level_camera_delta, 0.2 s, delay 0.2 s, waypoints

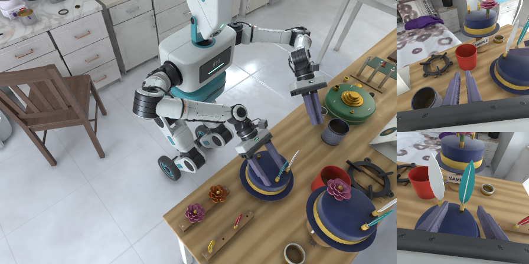R 272 842 430, 55 59 -59, -73 0 -68, 76. L 458 789 632, 26 57 -78, -95 0 -31, 15. Base. Camera 970, 0 81 59, 100 0 0

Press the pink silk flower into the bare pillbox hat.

R427478511500500499501 L500500500500499500500 B500500500
